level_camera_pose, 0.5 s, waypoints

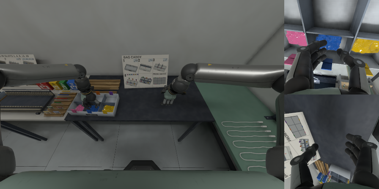R 162 527 437, -10 90 42, 0 42 -91, 75, tips 0 -47 145, 23 46 147, 0 46 147, -23 46 147. L -375 607 407, -9 99 -7, 100 9 -3, 26, tips 0 23 145, 23 -21 147, 0 -21 147, -23 -21 146. Base. Head 0 49. Camera 1431, 0 75 66, 100 0 0
R541632359490590542500542409075t500500500i500500500m500500500r500500500 L406652352491599493600509497026t500500500i500500500m500500500r500500500 B500500500 E500500

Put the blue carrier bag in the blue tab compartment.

Ri500501500m500501500r500501500 L409640352494600497600506497026m500499500
